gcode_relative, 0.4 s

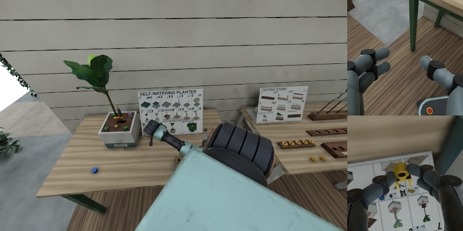R 519 -424 916, 42 -31 -85, 76 63 15, 21, tips 0 -21 146, 12 10 146, -12 25 147. L 307 243 955, 78 -6 -63, -17 -98 -11, 42, tips 0 30 146, 12 -29 147, -12 -29 146. Base. Head -56 43. Camera 97 -68 1601, 41 -60 -69, -83 -56 0

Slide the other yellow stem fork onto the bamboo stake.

T1 G91 G1 X23.4 Y2.2 Z35.6 A0.1 B0.2 C16.6 S5.9
T2 G91 G1 X0.0 Y0.0 Z0.0 A0.0 B0.0 C0.0 S42.1
